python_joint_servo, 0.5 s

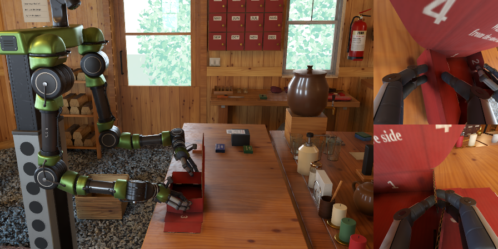R joints -1 -14 100 68 -48 30, 559 -125 864, 89 8 -44, 8 -100 -1, 0, tips 0 -6 144, 12 8 146, -12 8 147. L joints 9 1 93 76 -87 58, 560 107 889, 51 -52 -68, -27 -85 45, 25, tips 0 19 142, 12 -23 145, -12 -23 144. Torso joints 654. Base. Camera 715 -1503 1650, -11 95 -30, 99 11 -1
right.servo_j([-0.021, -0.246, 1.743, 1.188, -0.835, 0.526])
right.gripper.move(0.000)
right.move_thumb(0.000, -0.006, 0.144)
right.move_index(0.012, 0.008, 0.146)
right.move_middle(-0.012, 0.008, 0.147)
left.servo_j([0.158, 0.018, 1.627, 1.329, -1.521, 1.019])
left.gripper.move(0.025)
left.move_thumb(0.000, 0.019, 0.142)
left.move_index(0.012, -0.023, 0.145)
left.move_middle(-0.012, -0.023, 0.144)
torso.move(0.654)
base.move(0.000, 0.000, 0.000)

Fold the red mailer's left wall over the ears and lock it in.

right.servo_j([-0.029, -0.229, 1.775, 1.081, -0.894, 0.665])
right.move_thumb(0.000, 0.016, 0.130)
right.move_index(0.012, -0.011, 0.137)
right.move_middle(-0.012, -0.013, 0.136)
left.servo_j([-0.011, -0.116, 1.790, 1.004, -1.135, 1.057])
left.gripper.move(0.029)
left.move_thumb(0.000, 0.021, 0.144)
left.move_index(0.012, -0.022, 0.146)
left.move_middle(-0.012, -0.022, 0.146)
torso.move(0.653)
